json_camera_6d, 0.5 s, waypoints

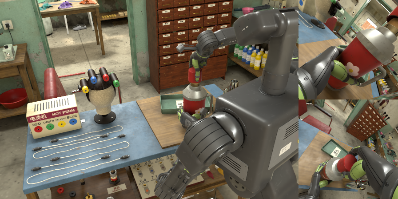R 208 -109 1229, 5 85 52, -9 -52 85, 50, tips 15 14 124, 25 80 125, 5 79 125, -10 41 56, -22 41 51. L 217 59 1332, 44 -30 85, 90 21 -39, 96, tips 20 12 123, 23 -110 123, 6 -102 125, -12 -102 121, -28 -99 105. Base. Camera 859, -5 -85 -53
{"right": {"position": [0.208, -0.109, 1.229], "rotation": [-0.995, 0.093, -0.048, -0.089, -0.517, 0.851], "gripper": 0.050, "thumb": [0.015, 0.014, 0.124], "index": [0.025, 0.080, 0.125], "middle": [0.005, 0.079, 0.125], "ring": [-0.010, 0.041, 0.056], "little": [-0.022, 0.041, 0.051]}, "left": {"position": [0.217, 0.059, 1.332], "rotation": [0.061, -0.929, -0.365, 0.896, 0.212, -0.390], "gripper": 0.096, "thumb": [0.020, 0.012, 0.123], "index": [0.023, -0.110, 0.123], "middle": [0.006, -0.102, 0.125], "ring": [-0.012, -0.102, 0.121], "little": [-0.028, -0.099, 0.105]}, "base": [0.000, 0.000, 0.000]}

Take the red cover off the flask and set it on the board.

{"right": {"position": [0.169, -0.121, 1.191], "rotation": [-0.998, 0.029, 0.052, 0.028, -0.529, 0.848], "gripper": 0.036, "thumb": [0.020, 0.063, 0.106], "index": [0.022, 0.053, 0.119], "middle": [0.005, 0.053, 0.116], "ring": [-0.010, 0.043, 0.055], "little": [-0.021, 0.042, 0.051]}, "left": {"position": [0.217, 0.059, 1.333], "rotation": [0.047, -0.933, -0.356, 0.896, 0.198, -0.398], "gripper": 0.086, "thumb": [0.018, -0.043, 0.123], "index": [0.020, -0.078, 0.129], "middle": [0.004, -0.086, 0.125], "ring": [-0.012, -0.095, 0.123], "little": [-0.028, -0.098, 0.105]}, "base": [0.000, 0.000, 0.000]}
